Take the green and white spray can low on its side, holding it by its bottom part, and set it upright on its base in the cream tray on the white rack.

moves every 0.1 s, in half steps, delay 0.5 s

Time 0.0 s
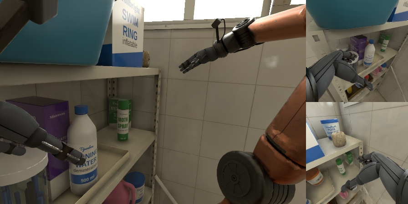C512 R535496406423562484484505598081t513490603i518589604m503590605r489590602e587479314 L474523297540566563585499447081t513510603i518411604m503411605r489410602e530489200

hold
R497504502498500501500
R492512503498500504500
R482530509494502509500
R468550517491502514500
R456568525486502518500
R450582530486504521500
R451582532487504520500
R456576528490504517500
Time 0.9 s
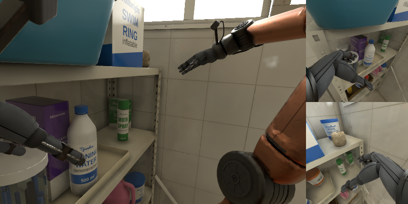C512 R534498407422560483484506598081t513490603i518589604m503590605r489590602e587479315 L474523297540566563585499447081t513510603i518411604m503411605r489410602e530489200

R462568523492504513500
R469558519494504509500e502502549
R472550516496504508500
R476544515498504507500
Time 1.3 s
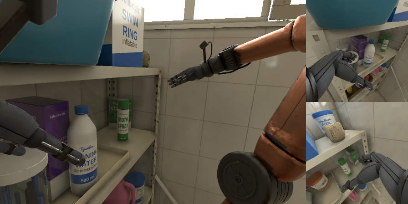C512 R524513412414547479484514598081t513490603i518589604m503590605r489590602e590479322 L474523297540566563585499447081t513510603i518411604m503411605r489410602e530489200

R478540514498504504500
R481538514500504503500
R482536513500504503500
R482534513500502503500
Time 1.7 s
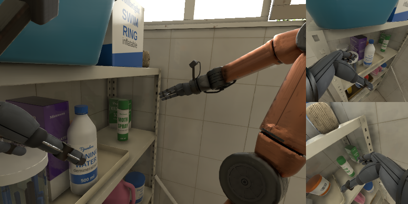C512 R516526417410538479485517597081t513490603i518589604m503590605r489590602e592480335 L474523297540566563585499447081t513510603i518411604m503411605r489410602e530489200

R482534513500502503500
R482536513502504503500
R480538513
R481540514501502502500
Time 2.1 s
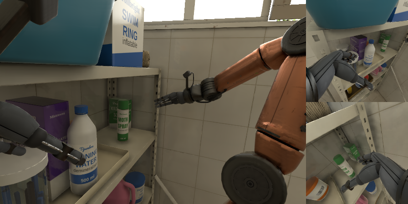C512 R511535420408534482487518598081t513490603i518589604m503590605r489590602e591481344 L474523297540566563585499447081t513510603i518411604m503411605r489410602e530489200

R480544517504504502500
R480548520506506501500
R477554522507506500500
R475560524510506497500
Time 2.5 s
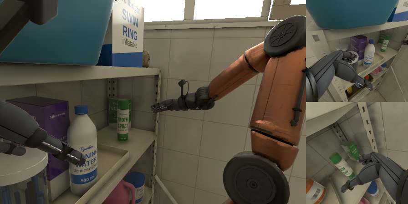C512 R507542423407532484489516598081t513490603i518589604m503590605r489590602e585480351 L474523297540566563585499447081t513510603i518411604m503411605r489410602e530489200

R476560525512506496500
R479560526514506495500
R484548522514506495500
R490530513509504496500
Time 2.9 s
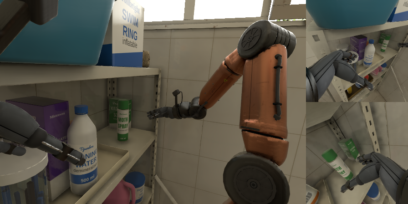C512 R502552427406532488492513599081t513490603i518589604m503590605r489590602e573480360 L474523297540566563585499447081t513510603i518411604m503411605r489410602e530489200

R496512505
R500504500
R502500499
hold
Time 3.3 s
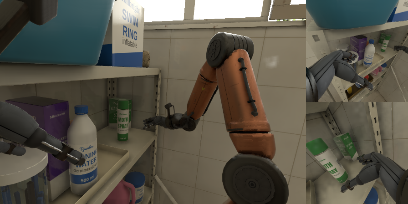C512 R497565433407536495496503600081t513490603i518589604m503590605r489590602e556485370 L474523297540566563585499447081t513510603i518411604m503411605r489410602e530489200

hold
R492502499500502500500
R478506497500506500500
R459512496500510500500
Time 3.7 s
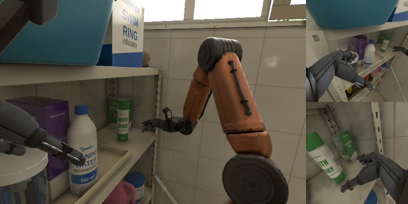C512 R496568434407537497497500600081t513490603i518589604m503590605r489590602e551487373 L474523297540566563585499447081t513510603i518411604m503411605r489410602e530489200

R445516497502514499500
R438518497502514499500
R442516499500512500500t500501500i500499500m500499500r500499500
R447514500500510500500t500505501i500495501m500495500r500495500
R454512502t500504501i500493501
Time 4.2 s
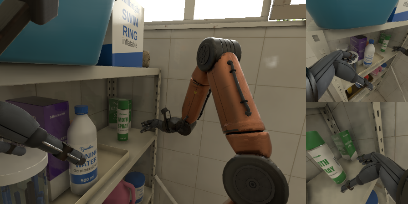C512 R494568434407537499499501600081t513490603i518589604m503590605r489590602e549488373 L474523297540566563585499447081t513510603i518411604m503411605r489410602e530489200

R460510503t500505501m500495500r500495500
R468510504t500504501i500499500m500499500r500497500e448514487
R480506503t500510502i500496501m500498501e447512480
Rt500501500i500499500m500499500e472506486
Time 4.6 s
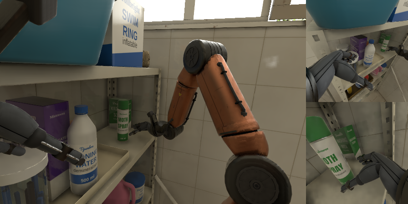C512 R482572434408538508509500600081t513490603i518589604m503589605r489590602e539490373 L474523297540566563585499447081t513510603i518411604m503411605r489410602e530489200

Rt500507501i500495501m500497500r500499500
R503498500t500512501i500493501m500496500r500495500
Rt500501499i500497500m500496500
Rm500495500r500495500
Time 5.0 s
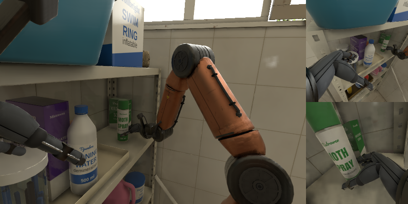C512 R474574434408538511511500599075t513495605i518582605m503584605r490584602e530493372 L474523297540566563585499447081t513510603i518411604m503411605r489410602e530489200

Rt500495499i500501499m500496500r500495500
Rt500501499i500499499m500495500r500495500
Rt500503500i500498500m500495500r500495500
Ri500496500m500495500r500495500
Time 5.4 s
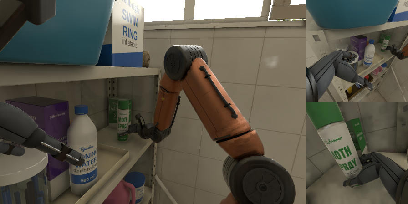C512 R472574434408538510511499599064t513503606i518578606m503582605r490582602e526494370 L474523297540566563585499447081t513510603i518411604m503411605r489410602e530489200

Rt500504500i500495500m500495500r500495500
Rt500504500i500497500m500495500r500495500
Ri500496500m500495500r500495500
Rt500504500i500496500m500495500r500495500
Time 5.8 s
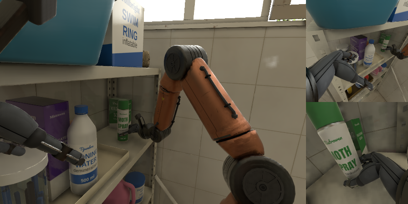C512 R472574434408538510511499599062t513502605i518576606m503576606r490575602e526494370 L474523297540566563585499447081t513510603i518411604m503411605r489410602e530489200

Rt500499500i500496500m500500499r499500500
Ri500495500r500501500
Ri500495500m500501500
Rt500508500i500497500m500497500r500499500
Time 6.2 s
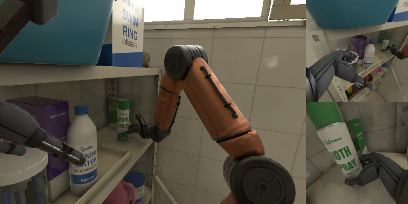C512 R472574434408538510511499599052t513506605i518571606m504570606r490569602e526494370 L474523297540566563585499447081t513510603i518411604m503411605r489410602e530489200

Rt501521498i500491499m500493500r500497500
Rt502533493i500485497m500490498r500496499
R500492500t502534492i499482496r500495499
R500478500t503534491i499480495m500488497
R500460500i499479495m500487497
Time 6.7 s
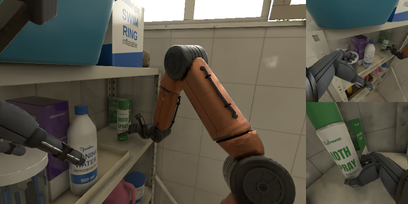C512 R472574434408538510511499599050t513505605i518567606m504569605r489568602e526494370 L474523297540566563585499447081t513510603i518411604m503411605r489410602e530489200

R502444499
R502444499t503534491
R502456499
R502474499
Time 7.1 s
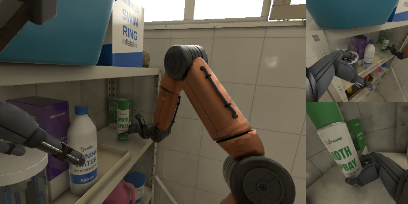C512 R472574434408538510511499599045t512509605i518566606m503568605r489567602e527493370 L474523297540566563585499447081t513510603i518411604m503411605r489410602e530489200

hold
hold
R499498498
hold
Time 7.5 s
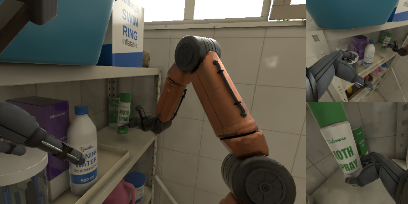C512 R472564435408538511511500599045t513509604i517566605m503567605r489566602e534488366 L474523297540566563585499447081t513510603i518411604m503411605r489410602e530489200

R499498488500494500500
R497498472500488500500
R492498453500478500500
R488496431502468499500
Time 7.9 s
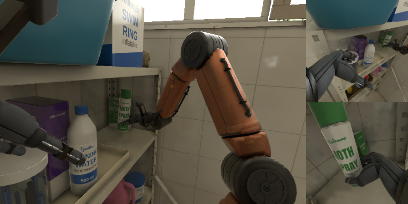C512 R472561435408538511511500599045t513509605i517566605m503567605r489566602e537486365 L474523297540566563585499447081t513510603i518411604m503411605r489410602e530489200

R487496420502462499500
R486496415502460499500
R486498415500460497500
R485498416500462497500t501534491m501488497r501496500
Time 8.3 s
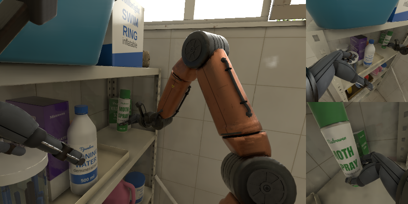C512 R472561432408538507507500600045t513509605i517566605m503567605r489566602e538486365 L474523297540566563585499447081t513510603i518411604m503411605r489410602e530489200

R486498418502462499500
R485498416500460500500
R486500418499460498500
R484502419500460497500
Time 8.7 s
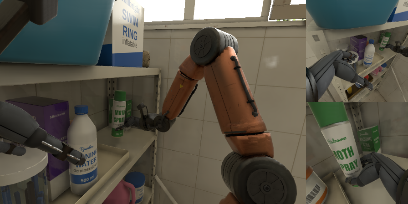C512 R469561415409539483482499598045t513509605i517566605m503567605r489566602e544484365 L474523297540566563585499447081t513510603i518411604m503411605r489410602e530489200

R488514434502468499500
R491530452500480500500
R495542474500490500500
R498544491500496500500
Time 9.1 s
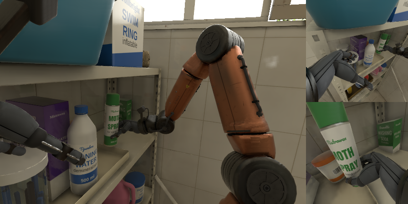C512 R466562396418540459454499589045t512509604i517566605m503567605r489566602e547483364 L474523297540566563585499447081t513510603i518411604m503411605r489410602e530489200

R500538497
R501528502
R503514500
R502506499
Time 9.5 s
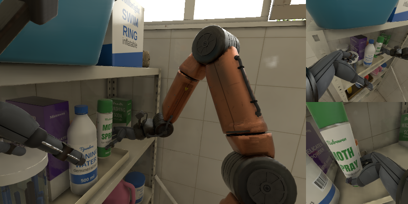C512 R464565381431541441435499576045t511509604i517566605m503567605r489566602e543484365 L474523297540566563585499447081t513510603i518411604m503411605r489410602e530489200

R502502499499500498500
hold
hold
Rt502533492i500481495
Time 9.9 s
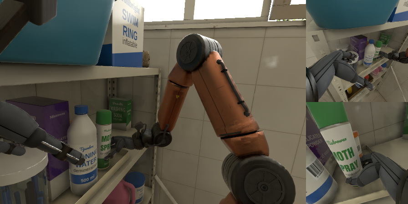C512 R464573380432541440434499575045t512509604i517566605m503567605r489566602e534488367 L474523297540566563585499447081t513510603i518411604m503411605r489410602e530489200

R502504499t501516498i500491499m500494499r500498500
Rt500499500i500501500m500501500r500501500
Rt500498500i499502500m500502500r500503500
Rt499496500i499504500m500504500r500505500
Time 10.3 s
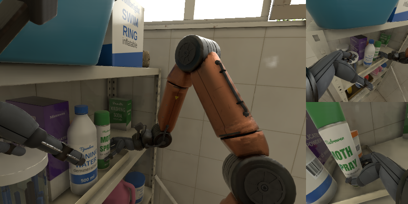C512 R464574380432541440434499575045t512509604i517566605m503567605r490566602e533488367 L474523297540566563585499447081t513510603i518411604m503411605r489410602e530489200

Rt499491500i500510500m500510500r500509500
Rt500493500i500510500m500510500r500509500
Rt500497500i500506500m500505500r500506500
Rt500499500i500504500m500503500r500505500
R506494505t500495500i500506500m500506500r500508500
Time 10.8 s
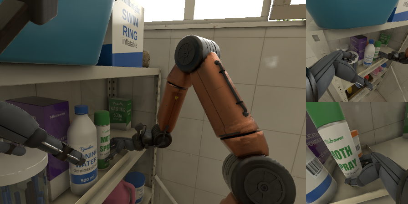C512 R464574380432541440434500575050t513506604i517568605m503569605r490568602e533489367 L474523297540566563585499447081t513510603i518411604m503411605r489410602e530489200

R514486512r500507500
R524480519
R531476524i500501500m500502500r500502500
R536470531t500495499i500506499m500506500r500506500
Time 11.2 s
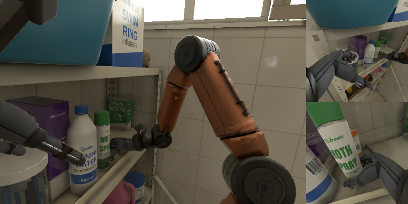C512 R464574380432541440434500575065t513500605i517578606m503578606r490577602e533489367 L474523297540566563585499447081t513510603i518411604m503411605r489410602e530489200

R538468534t500495499
R547468542
R556468548501500502500
R563468553
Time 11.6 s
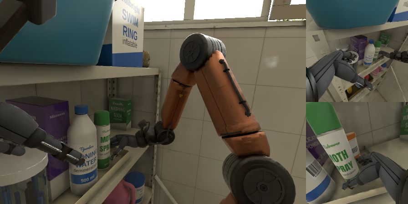C512 R467571383432541440434500575076t512495605i517584606m503584606r490584602e537487368 L474523297540566563585499447081t513510603i518411604m503411605r489410602e530489200

R562470556
R552476546
R537482532
R520490517
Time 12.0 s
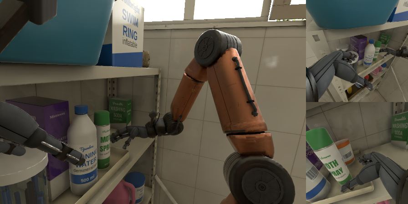C512 R476565391432541439434500575081t512490603i518589604m503589606r490590602e547485368 L474523297540566563585499447081t513510603i518411604m503411605r489410602e530489200

hold
hold
R500500500
hold
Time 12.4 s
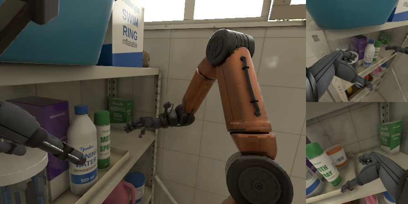C512 R489559401432541440434500575081t512490603i518589604m503589606r490590602e555484368 L474523297540566563585499447081t513510603i518411604m503411605r489410602e530489200

hold
hold
hold
hold
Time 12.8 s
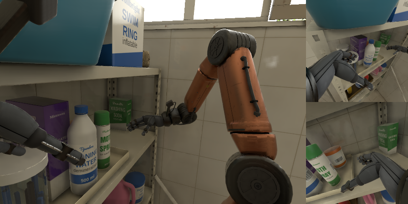C512 R490558403432541439433500575081t512490603i518589604m503589606r490590602e556484368 L474523297540566563585499447081t513510603i518411604m503411605r489410602e530489200

hold
hold
hold
hold
